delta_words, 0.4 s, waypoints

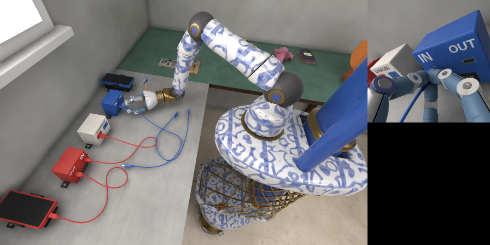R -242 595 592, -95 8 -31, -7 89 45, 3, tips 0 -8 145, 7 4 148, -8 8 146. Base. Camera 1447, 4 76 64, 100 -5 0

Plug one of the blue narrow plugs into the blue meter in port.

R left 3 near 1 close 3t500507497i498499499m507493496 B500500500
